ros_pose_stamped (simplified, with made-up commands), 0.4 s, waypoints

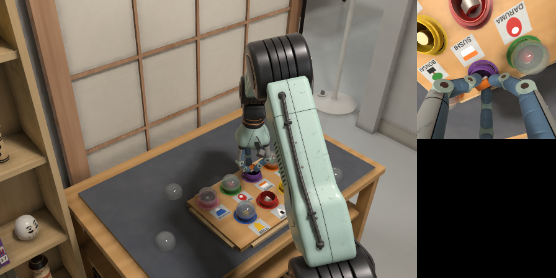R -332 -468 72, -2 0 -100, 50 -87 -1, 14, tips 0 -16 146, 11 6 145, -14 8 146. Base. Camera 386 196 861, -52 -62 -58, -76 64 0
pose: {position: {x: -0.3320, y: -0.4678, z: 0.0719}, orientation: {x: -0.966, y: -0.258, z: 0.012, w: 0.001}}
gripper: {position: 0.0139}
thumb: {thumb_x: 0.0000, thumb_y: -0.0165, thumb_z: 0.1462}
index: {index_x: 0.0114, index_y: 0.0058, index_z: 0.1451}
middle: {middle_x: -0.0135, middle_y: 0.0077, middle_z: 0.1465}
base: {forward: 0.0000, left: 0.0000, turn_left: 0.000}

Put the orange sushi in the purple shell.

pose: {position: {x: -0.3316, y: -0.4682, z: 0.0614}, orientation: {x: -0.966, y: -0.258, z: 0.012, w: 0.001}}
gripper: {position: 0.0000}
thumb: {thumb_x: 0.0000, thumb_y: -0.0133, thumb_z: 0.1447}
index: {index_x: 0.0102, index_y: 0.0046, index_z: 0.1443}
middle: {middle_x: -0.0100, middle_y: 0.0046, middle_z: 0.1446}
base: {forward: -0.0003, left: 0.0000, turn_left: 0.000}
